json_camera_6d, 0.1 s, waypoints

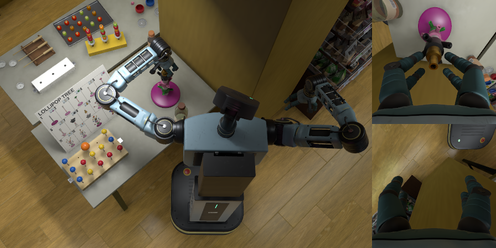R 533 -88 1834, -3 37 93, -100 -2 -2, 112, tips 19 -66 131, 19 66 131, -19 66 131, -19 -66 131. L -92 -262 1876, 7 28 96, -78 -59 23, 38, tips 18 27 131, 19 -27 131, -19 -27 131, -19 27 131. Base. Camera 1897, 3 -37 -93
{"right": {"position": [0.533, -0.088, 1.834], "rotation": [-0.006, 0.927, -0.375, -1.000, -0.016, -0.023], "gripper": 0.112, "thumb": [0.019, -0.066, 0.131], "index": [0.019, 0.066, 0.131], "middle": [-0.019, 0.066, 0.131], "ring": [-0.019, -0.066, 0.131]}, "left": {"position": [-0.092, -0.262, 1.876], "rotation": [-0.625, 0.761, -0.174, -0.777, -0.586, 0.230], "gripper": 0.038, "thumb": [0.018, 0.027, 0.131], "index": [0.019, -0.027, 0.131], "middle": [-0.019, -0.027, 0.131], "ring": [-0.019, 0.027, 0.131]}, "base": [0.000, 0.000, 0.000]}

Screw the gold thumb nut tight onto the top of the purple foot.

{"right": {"position": [0.533, -0.088, 1.833], "rotation": [-0.006, 0.927, -0.374, -1.000, -0.016, -0.023], "gripper": 0.112, "thumb": [0.019, -0.066, 0.131], "index": [0.019, 0.066, 0.131], "middle": [-0.019, 0.066, 0.131], "ring": [-0.019, -0.066, 0.131]}, "left": {"position": [-0.105, -0.264, 1.879], "rotation": [0.154, 0.961, -0.228, -0.988, 0.143, -0.064], "gripper": 0.035, "thumb": [0.018, 0.024, 0.131], "index": [0.019, -0.024, 0.131], "middle": [-0.019, -0.024, 0.131], "ring": [-0.019, 0.024, 0.131]}, "base": [0.000, 0.000, 0.001]}
